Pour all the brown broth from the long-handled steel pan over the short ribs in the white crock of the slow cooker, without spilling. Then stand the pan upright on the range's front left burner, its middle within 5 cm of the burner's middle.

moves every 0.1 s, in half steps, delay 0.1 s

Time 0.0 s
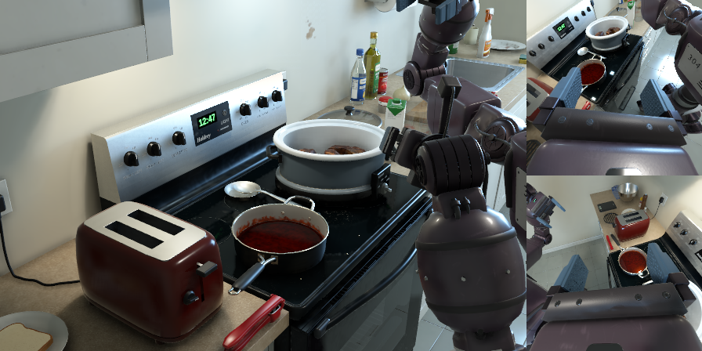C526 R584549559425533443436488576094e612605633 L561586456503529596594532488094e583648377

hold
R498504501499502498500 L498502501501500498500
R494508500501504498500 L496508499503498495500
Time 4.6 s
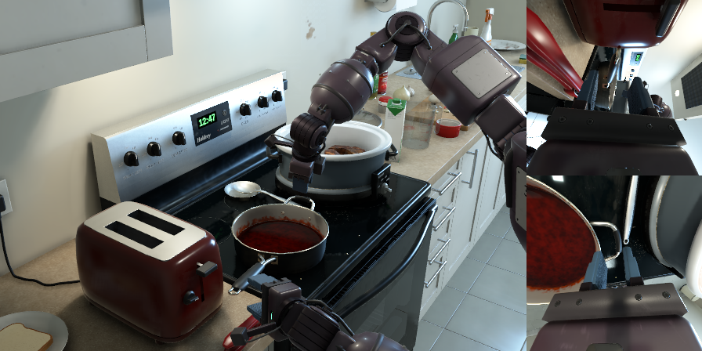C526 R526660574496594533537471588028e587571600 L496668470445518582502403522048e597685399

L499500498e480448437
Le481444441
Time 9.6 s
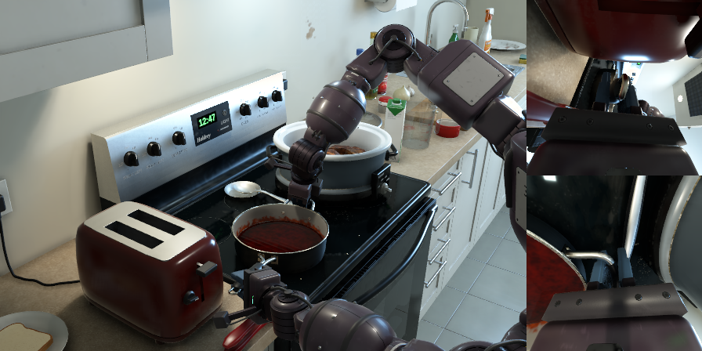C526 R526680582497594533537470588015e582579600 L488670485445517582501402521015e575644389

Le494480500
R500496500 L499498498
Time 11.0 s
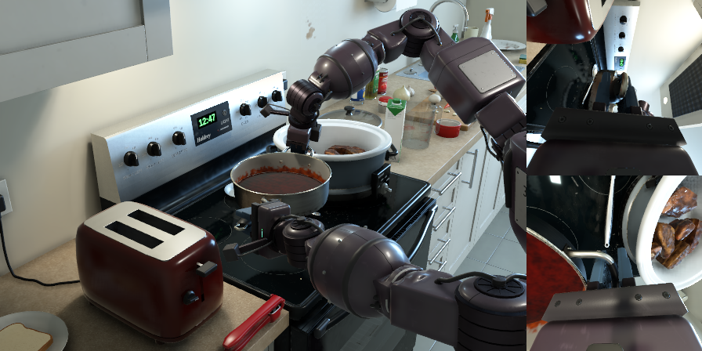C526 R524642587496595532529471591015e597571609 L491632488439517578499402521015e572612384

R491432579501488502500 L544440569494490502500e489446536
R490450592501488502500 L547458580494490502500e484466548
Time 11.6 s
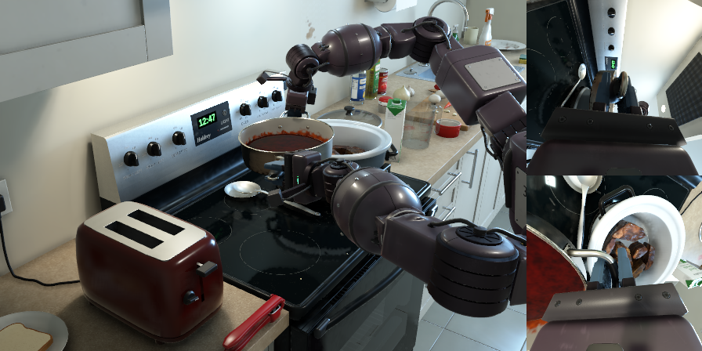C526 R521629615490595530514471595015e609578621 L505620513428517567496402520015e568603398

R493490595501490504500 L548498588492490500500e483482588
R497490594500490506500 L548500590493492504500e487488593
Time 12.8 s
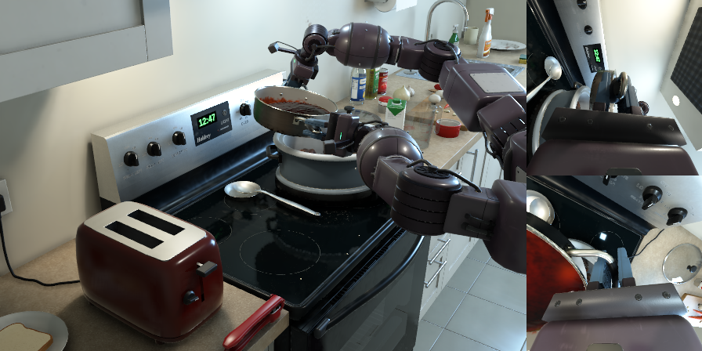C526 R520625665462589527504472596015e622595633 L526615561415497553516403521015e566606450

L502498499
hold
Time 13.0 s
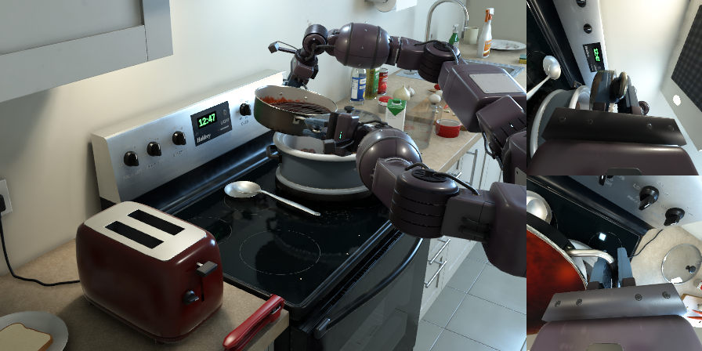C526 R520625666462588527505472596015e622596633 L526615563415497553517404521015e566608452

hold
hold
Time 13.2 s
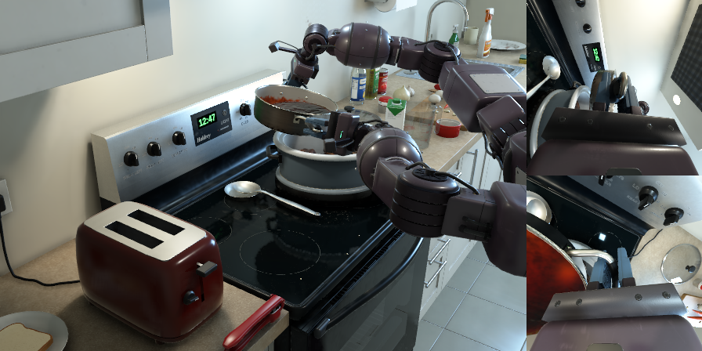C526 R521624666462588528505472596015e622596633 L526615563415497553517404521015e567608452

hold
R501488498499504504500 L503498495492502502500
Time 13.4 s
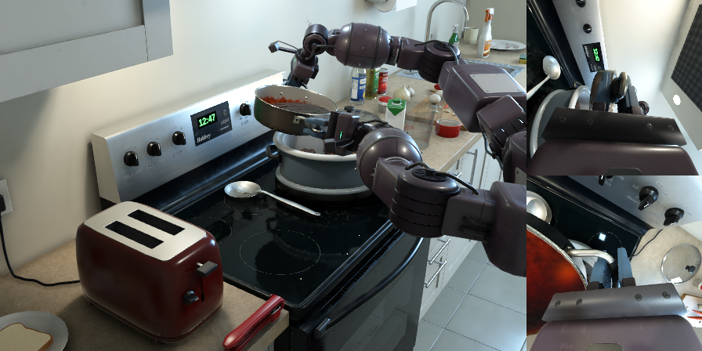C526 R521625666462588528505472596015e622596633 L526615563415497553517404521015e567608452

R503486497498504509500 L505496496491502507500
R503486497499504513500 L505494496493502510500e499504496
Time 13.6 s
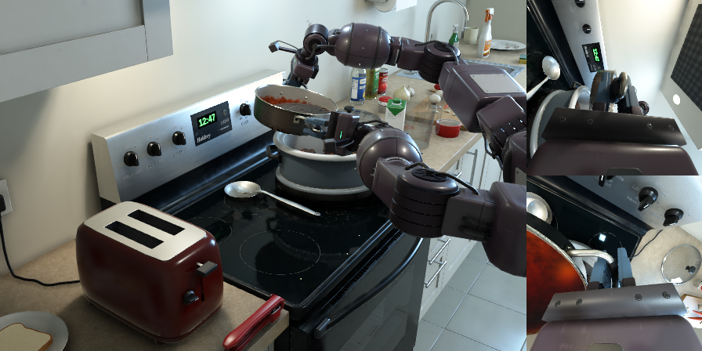C526 R521624666461588528505472596015e622596633 L526615563415495553518404521015e567608452

R501486496498502515500 L507494496491502513500
R500486494498502515500 L507496494491502513500e498516494
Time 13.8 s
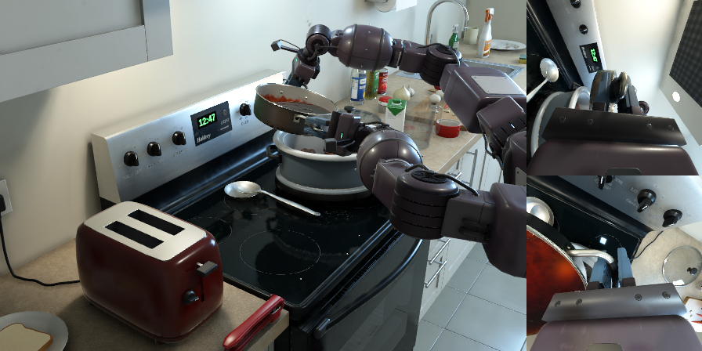C526 R521624666457586528507472596015e624598634 L527614563416492553523405521015e567608452

R501486496498502515500 L507496496492502515500e498518494
R503486495498502515500 L505496496494502514500e498510499
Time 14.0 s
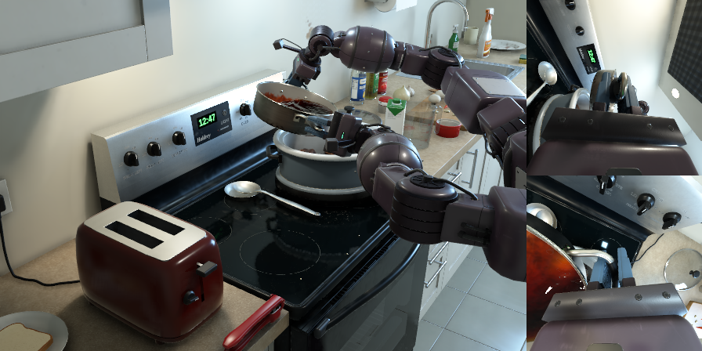C526 R521623666453584527508473596015e625601635 L527614563416488553527406522015e566610452

R503486495498502515500e519522507 L505496496494502514500
R503486495498502515500e516514506 L507494496493500512500
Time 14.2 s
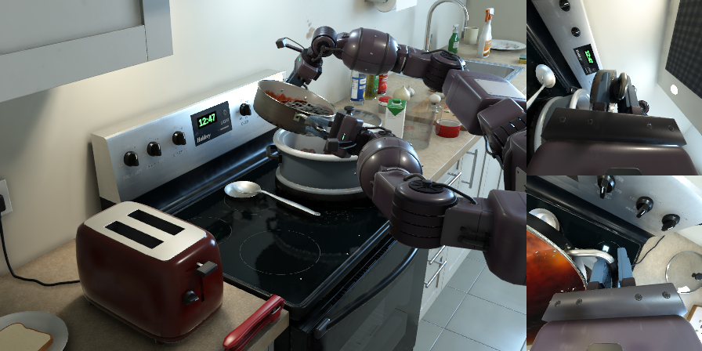C526 R521623666448581527510474596015e627604636 L528614563417484554533408522015e566613451

R505484495498502515500 L509492495493500512500
R507486496498502515500 L509494495493500512500
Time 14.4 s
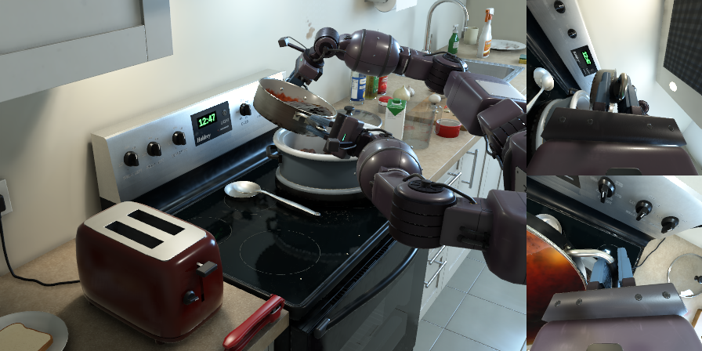C526 R521622666444579527511475596015e629605637 L529613563418480554537410522015e566613451

R505486496498502515500 L507494496494500514500
R505484496498502515500 L508494498493500512500
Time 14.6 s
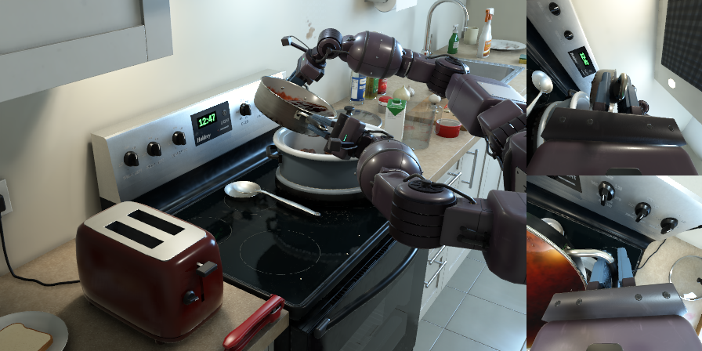C526 R521622666441576527512475596015e631608638 L529613563419476554541412522015e566613451

R505484496498502515500 L509494495493500512500
R505484495498502515500 L507494496495500512500
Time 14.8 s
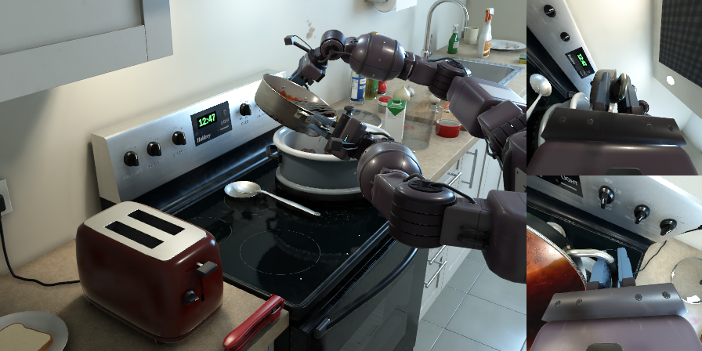C526 R522621666437573527514476596015e633610638 L530612563421472554546414523015e566613452

R505486496497502513500 L507494496495500512500e500508500
R505486496496500514500 L510494497495498512500e500516500
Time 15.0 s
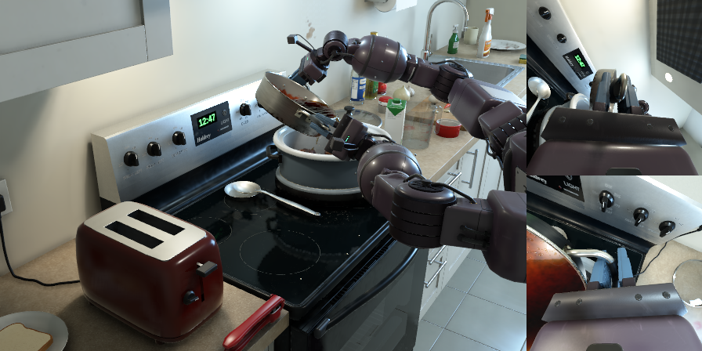C526 R522621666434570527515477596015e634612639 L531612563422469555550416523015e566613452

R507486496496500516500 L512494497496498514500e500516500
R507486496496502516500 L509494495496498514500
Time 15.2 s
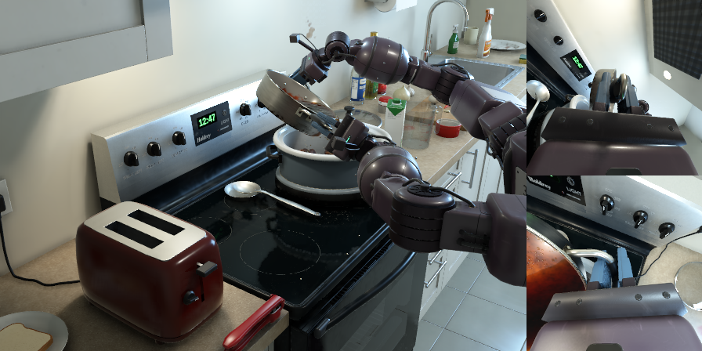C526 R522620666431567526516478596015e636614639 L532611563424466555553419523015e566615452

R507484496498502515500 L507494496496500514500
R509484495497502518500 L509494495496498516500
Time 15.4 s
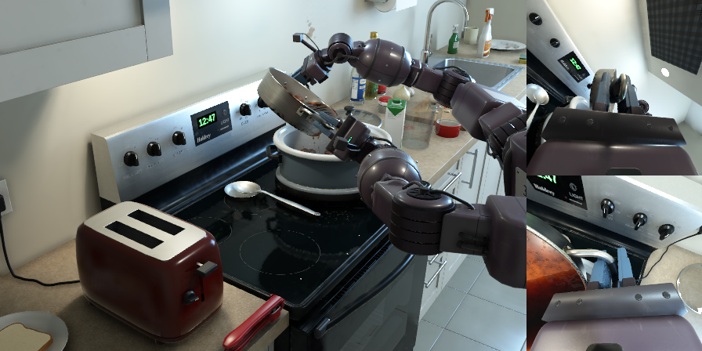C526 R523619666427563526517479596015e637617639 L533611563426462555557422524015e566616452

R509486495497500518500 L513494496496498516500
R510486497497500519500 L514494498494498516500
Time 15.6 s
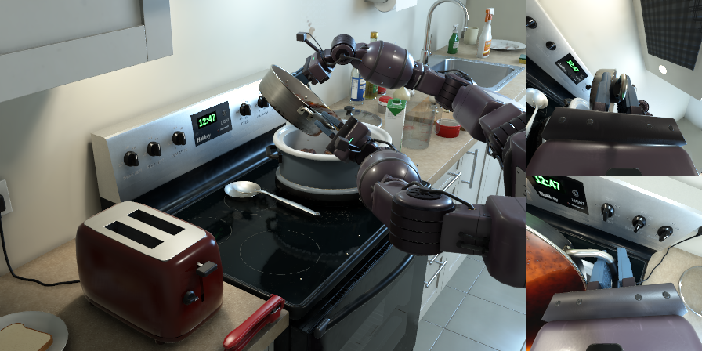C526 R524619666424559527518480596015e639619639 L534611563428458555562425524015e566616452

R510486497497500519500 L512492499495498518500
R512484497498500521500 L514492498497498519500e501510502
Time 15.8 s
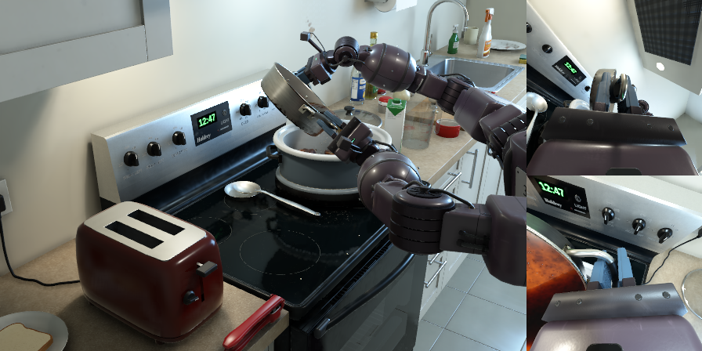C526 R524618666420554526519482596015e641622639 L535610563431454555566429524015e566616452

R511484495498500521500 L516492498497498519500e499522498
R513484494496500522500 L516492498497498519500
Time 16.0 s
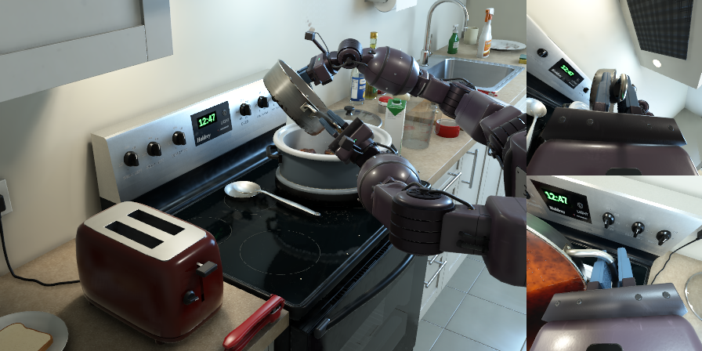C526 R525617666417549526521483596014e642626639 L537610563434449556571434524015e567617452

R513482496496500524500 L516492498496498522500
R516482498497500526500 L520490498496498524500
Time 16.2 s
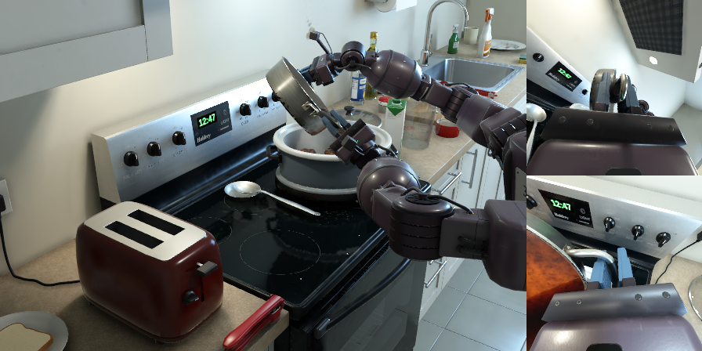C526 R526616666413543526522486596014e644629639 L538609563438445556576440525015e566619452

R518482497497500526500 L523490500496498524500
R518482497497500528500 L523492500497498526500
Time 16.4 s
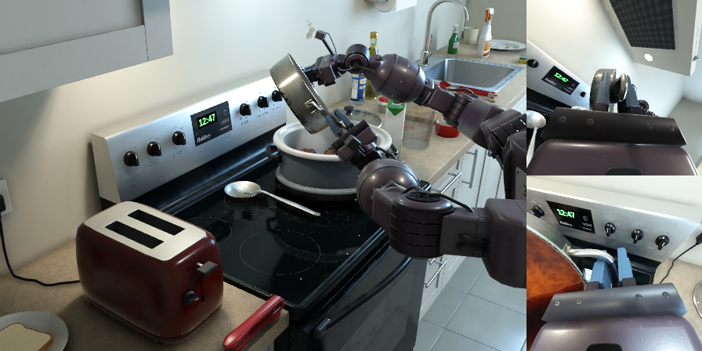C526 R528615666410535526523488597014e646634639 L541608563443440556581447525015e567618452

R520482497498500530500 L523494500497500528500e501508504
R522484498496498530500 L525492501497500528500e501518502
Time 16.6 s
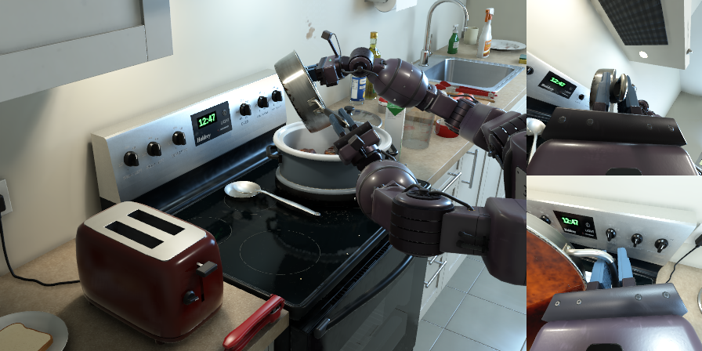C526 R530613666407526526525490596014e648638638 L543608563449435557586455525015e567618452

R522482498496498530500 L529492500497498528500
R524480497497498532500 L532490502498498530500
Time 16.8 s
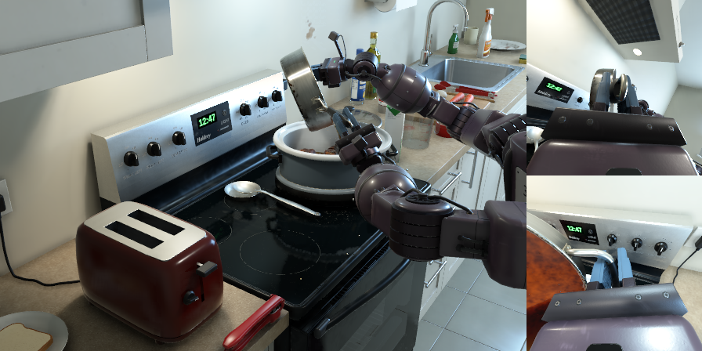C526 R532612666405517526525494597014e650644637 L546608563456431557590464525015e567619452

R527478499497500532500 L532488502498500532500e502502506
R527480501497500532500 L532488502498500530500e501514502
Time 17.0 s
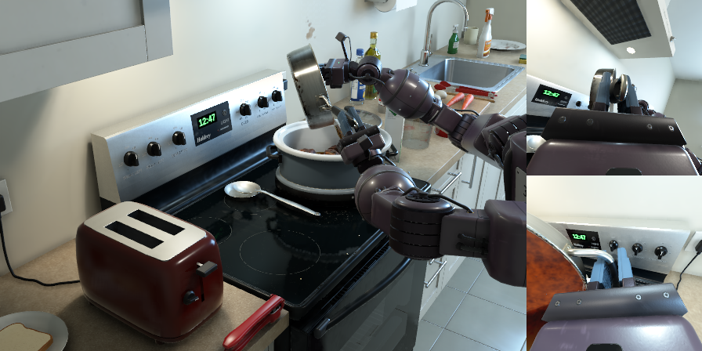C526 R534611667403506525525497597014e651649635 L549607563464427558593474526015e567619453

R527480499497500532500 L532490502500500529500e501506504
R527482499498500532500 L532492502500500529500
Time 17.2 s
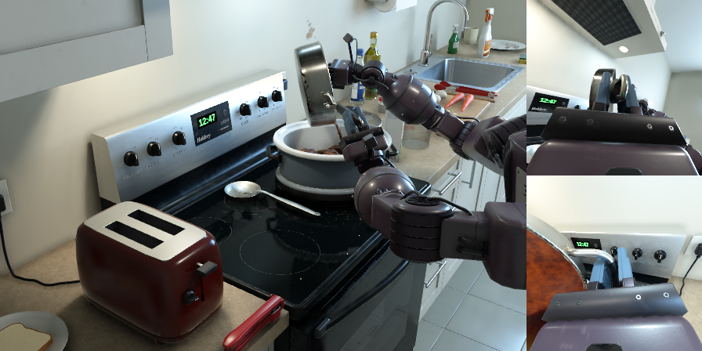C526 R537609667403496525525500597014e652654633 L552606564471424558595484526015e567621452

R529482500498500530500 L532492502500500529500e502500506
R529484498498498530500 L532492502499500527500e501510502
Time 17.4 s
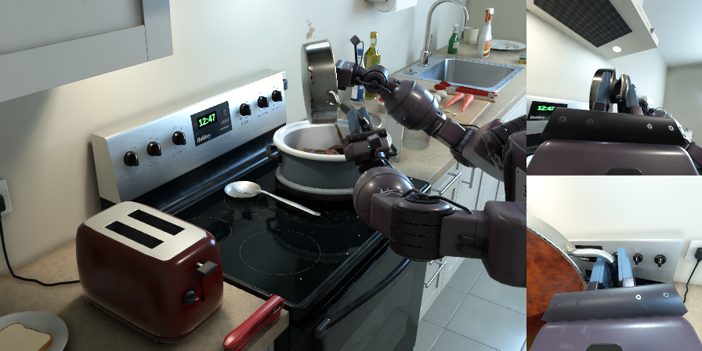C526 R540608667404486526525503597014e653659631 L555606564480422559596495526015e567620453

R527486499497498528500 L529494500499500527500
R525488499497500526500 L527496501499500525500
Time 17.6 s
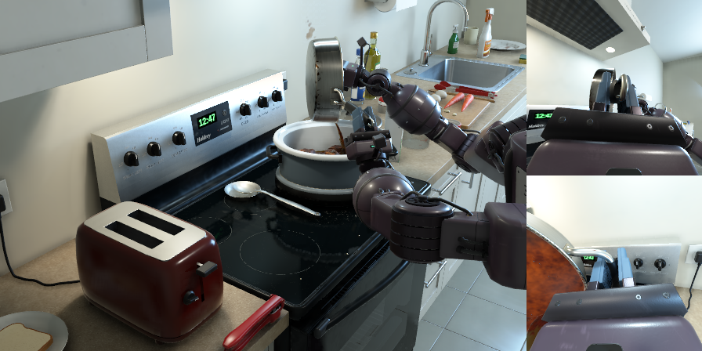C526 R543606667406477525525506597014e654662629 L558605564487420559596504526015e567621452

R523488500498500523500 L523496502500502523500
R518492499497500519500 L521498500501502518500
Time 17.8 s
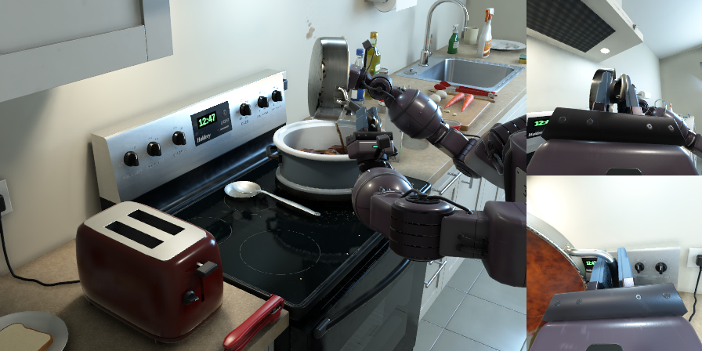C526 R546605667408469526524509597014e655666627 L561605564494420560596513526015e567620453

R515492500499500517500 L517498501500502515500e501506504
R510494499497500513500 L513496501501502512500e501516502
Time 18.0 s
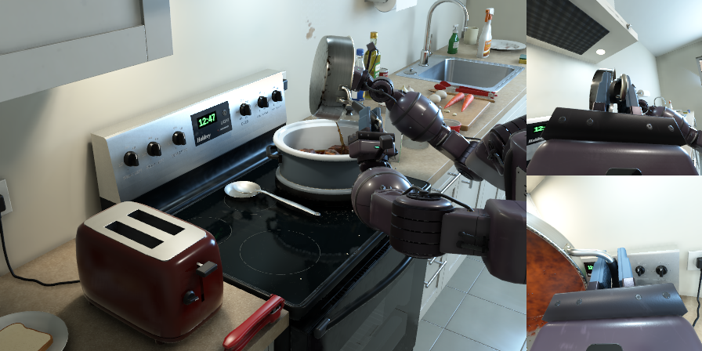C526 R547605667411463526523510597014e656667626 L563606564499420560595518526015e567619453

R508494500498500509500 L511496501500502508500e501516502
Le501508502
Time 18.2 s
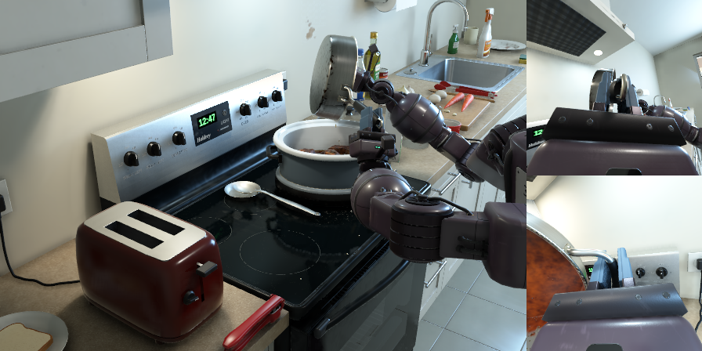C526 R548605667412460526523512597014e657668626 L564606564502420560594522526015e567621453

hold
hold
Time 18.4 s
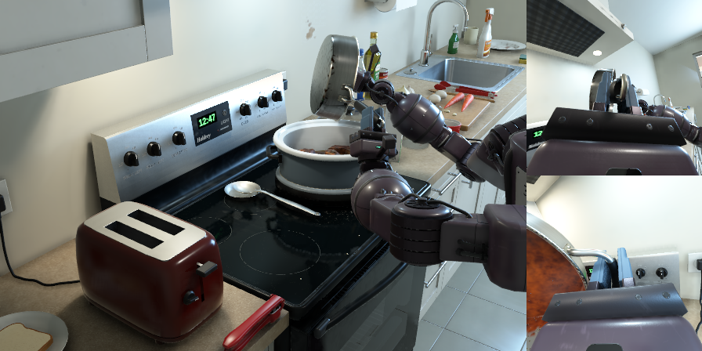C526 R549605667412460526523512597014e657668625 L564606564502420560594522526015e567622452

hold
hold
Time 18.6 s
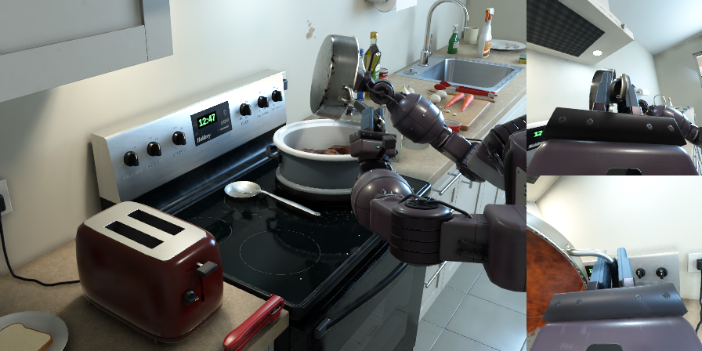C526 R549605667412460526523512597014e657668625 L564606564502420560594522526015e567622452

R497496497499498498500 L498494499501502498500
R491496496500498492500 L491494498502502491500
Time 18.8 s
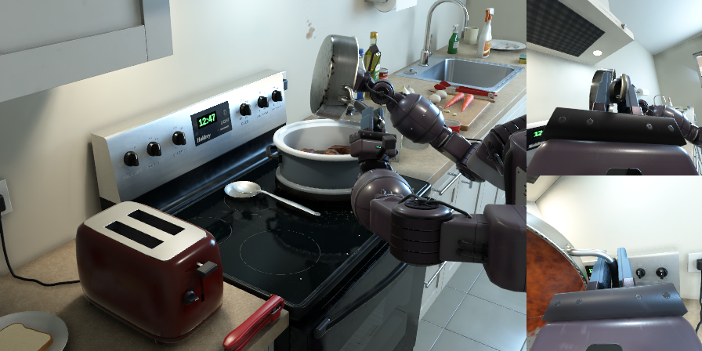C526 R549605667412460526523512597014e657668626 L564606564502420560594522526015e567622452

R481498497500500484500 L483492499501502483500
R474502497499500475500 L475492499503500474500e501514502
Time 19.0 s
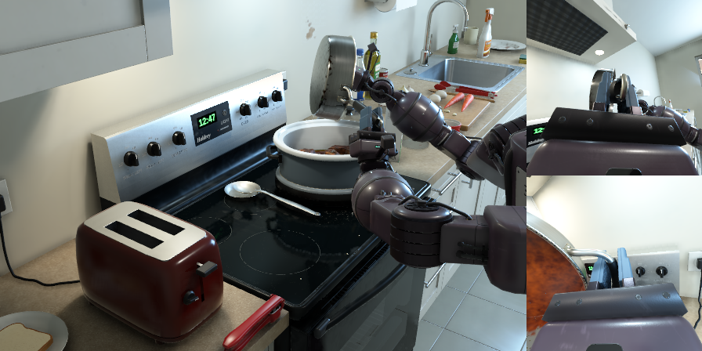C526 R547605667410464525523510597014e657667626 L563605564498420559595517526015e567623452

R470506496500500469500 L470494498503500468500e502518499
R470506496501500466500 L466496497503500466500e502522499
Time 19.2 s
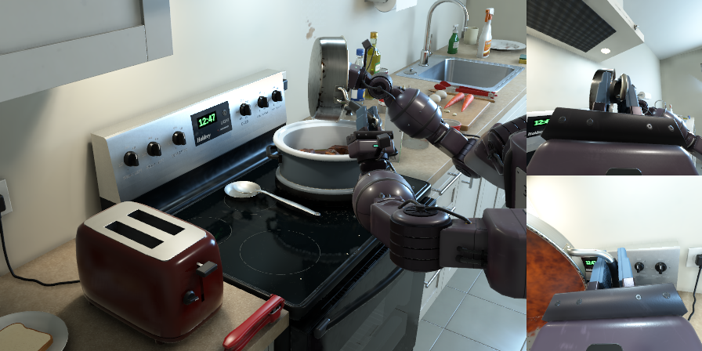C526 R544606667407475525525507597015e655666627 L559605564489420559596506526015e567625452

R470508496501500466500 L466498497503500466500e502524499
R470512496500500465500 L464502498502500464500e502524499
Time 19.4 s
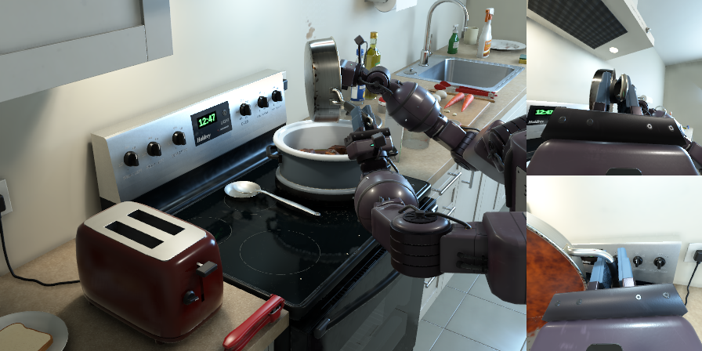C526 R541607667404487525525503597015e654661630 L556605564478422558596493526015e567627451

R470510496500500465500 L464498498502500464500e502520499
R474502495500500465500 L466492497502500464500e502516499
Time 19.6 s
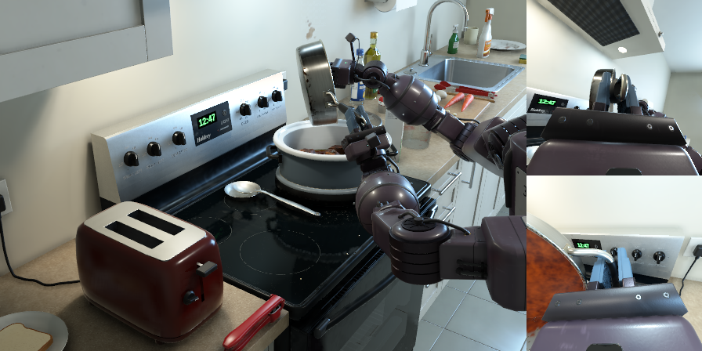C526 R537609667403500525525498597015e653655632 L552606564467425558594479526015e567630451

R474498495500500465500 L468490497500500465500e502512501
R474496495500500465500 L466490497500498465500e502510501
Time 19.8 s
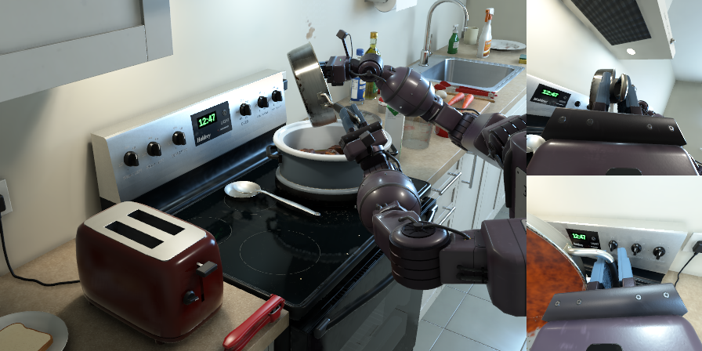C526 R534610666404514525525494597015e651648635 L548605563457430557590466526015e568632450

R475498492500502465500 L465492495501498466500e502508499
R476502488499502465500 L466496489500498465500e499506496
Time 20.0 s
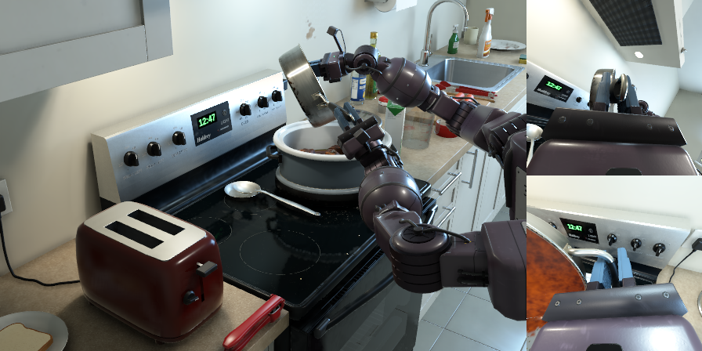C526 R531610666407527525523490597015e649640637 L544604563448436556585454526015e568633450

R476502480499502465500 L466500481500498465500e497506490
R476504473500502465500 L464502475500498465500e496506485
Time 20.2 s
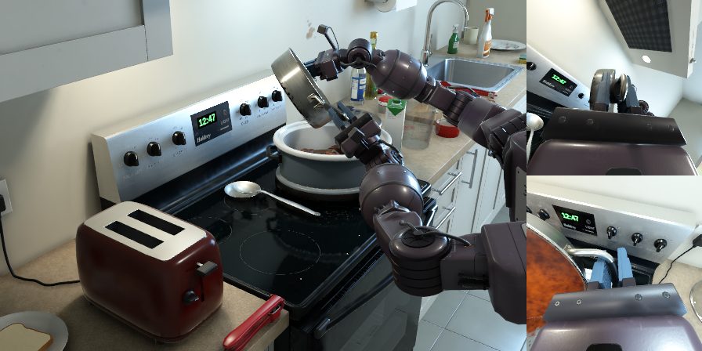C526 R528611665411539525521486597015e646633639 L540604562439443556577442525015e568634449

R476508467500504465500 L462504467500498465500e495504476
R479510460499504465500 L462506461499500465500e493502469
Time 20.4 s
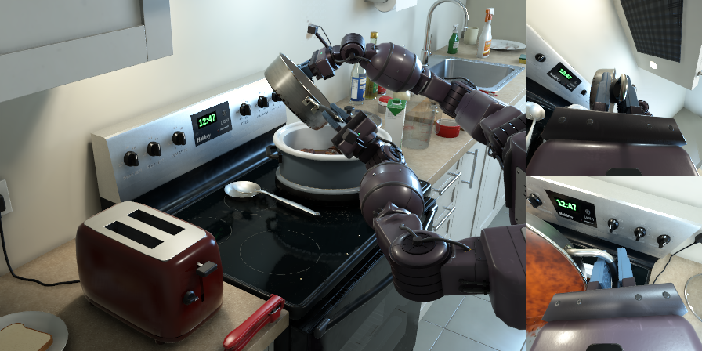C526 R525612662418551526519482597015e643625639 L536605559432452556569432525015e568635448

R480512452499504465500 L462510453499500465500e493500460
R482514445500506463500 L462516446499500465500e491500453
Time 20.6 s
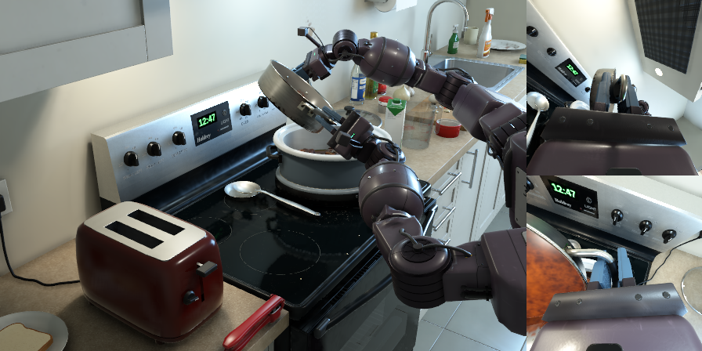C526 R523614658425561526517480596015e639618639 L532606554427461556559423524015e567636444

R485516438500506463500 L462518438499500465500e493496444
R487520433500508465500 L460522432498500463500e493496438
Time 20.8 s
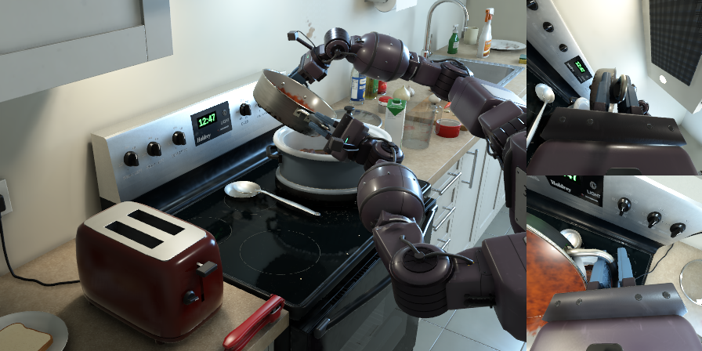C526 R520616652435571527515477596015e634611639 L528608549422471556548415523015e566637439

R492520425499508465500 L461522426496502464500e495490431
R495522422499508465500 L460526422496502464500e496488424
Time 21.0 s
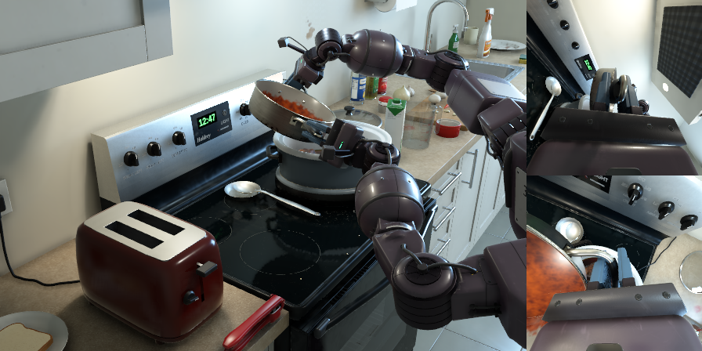C526 R519619645446579529513474596015e629604637 L524610541420482557536409522015e565637432

R497522414499510465500 L457528414497504466500e500482417
R499524409499510467500 L456530409495504466500e504478410
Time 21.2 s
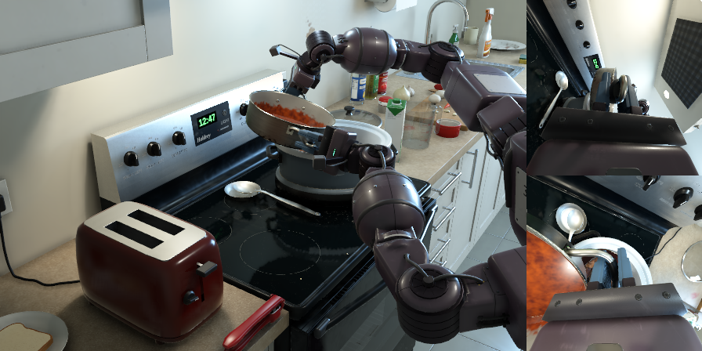C526 R518623637458586530512473595014e624596634 L519613533420493559524405521015e565637424

R502520402498512471500 L456526402493506469500e507470407
R505516399500512477500 L458524402494506472500e513466405
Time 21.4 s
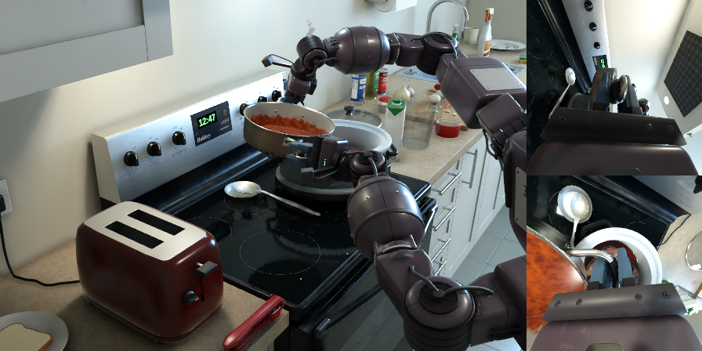C526 R518626627470590531512472595014e618589630 L514616523422502562513403520015e566635414

R504514397500512484500 L459524399495506481500e517464406
R504514395497512490500 L461522399494506487500e523462411
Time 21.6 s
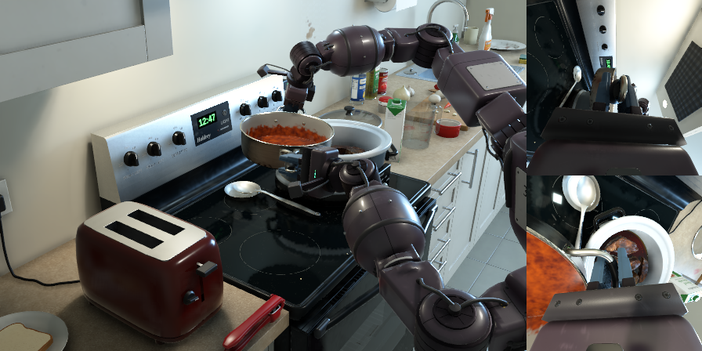C526 R518628616480593532513470595014e612582625 L510619513425509565505402520015e567633404

R504522397499510496500 L464528402493506491500e526472416
R501532400500510500500 L463536406493506496500e529480425
